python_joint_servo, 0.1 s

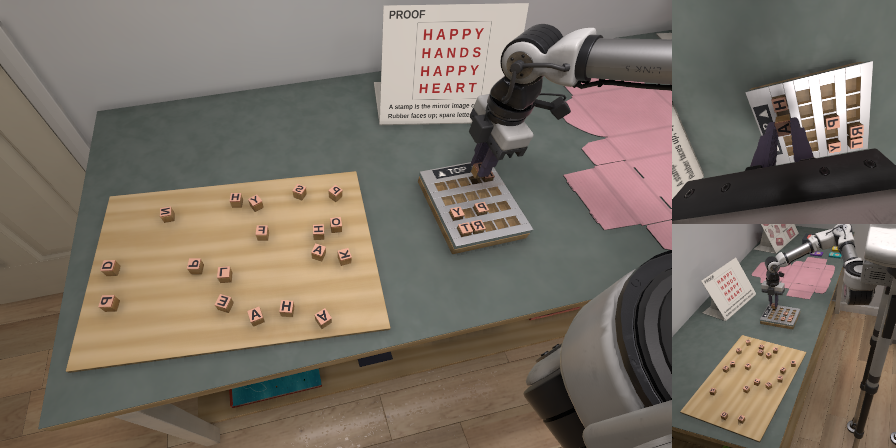R joints 75 107 -106 112 -78 69 122, 667 -177 75, 0 1 -100, -100 1 0, 19. Torso joints 661. Base. Camera 244 208 612, 55 -13 -83, -24 -97 0
arm.servo_j([1.318, 1.874, -1.850, 1.946, -1.365, 1.204, 2.126])
arm.gripper.move(0.019)
torso.move(0.661)
base.move(0.000, 0.000, 0.000)

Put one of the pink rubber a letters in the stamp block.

arm.servo_j([1.317, 1.871, -1.854, 1.944, -1.370, 1.201, 2.121])
arm.gripper.move(0.000)
